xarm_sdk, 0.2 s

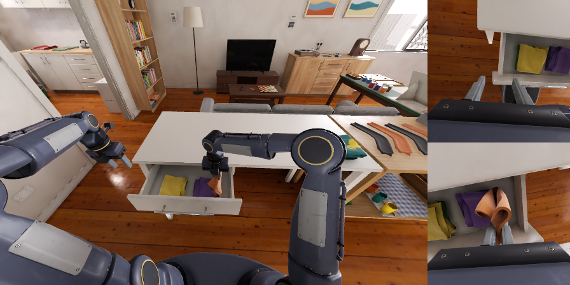R 455 12 857, 0 -6 -100, -8 -99 6, 10. L 417 409 961, 10 -9 -99, 0 -100 9, 56. Base. Camera 57 6 1426, 75 4 -66, 5 -100 0
right.set_servo_cartesian([454.6, 12.4, 856.6, 176.5, -0.5, -4.6])
right.set_gripper_position(77)
left.set_servo_cartesian([416.7, 409.2, 961.4, 175.0, -5.8, 0.6])
left.set_gripper_position(430)
base.move(0.0, 0.0, 0.0)

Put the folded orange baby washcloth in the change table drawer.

right.set_servo_cartesian([454.5, 13.5, 839.9, 174.9, -0.6, -5.1])
right.set_gripper_position(45)
